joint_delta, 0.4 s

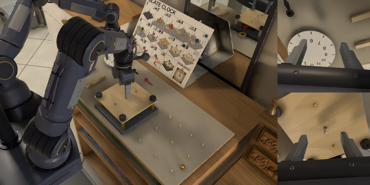R joints -24 27 -6 105 -20 56 50, 425 -116 136, 0 -1 -100, -32 -95 1, 64. L joints 11 52 39 79 -51 74 -71, 549 124 100, 0 -1 -100, -93 37 0, 64. Torso joints 479. Base. Camera -46 -748 914, 46 53 -71, 76 -65 1

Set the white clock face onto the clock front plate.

R542659624314439557152500 L572487455457523481598500 T501 B500500500
